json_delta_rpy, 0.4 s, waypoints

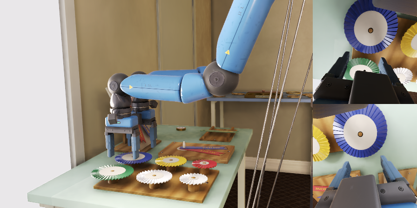R 507 6 75, 0 0 -100, 99 -10 0, 80. L 524 145 76, 0 0 -100, -99 10 0, 79. Base. Camera 143 1074 375, 27 -95 -14, -96 -27 -4

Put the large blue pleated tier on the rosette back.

{"right": {"position": {"x": 1.8, "y": 0.6, "z": -0.4}, "rotation": {"roll": 0.1, "pitch": -0.2, "yaw": -0.2}}, "left": {"position": {"x": -0.2, "y": -1.9, "z": -2.3}}}
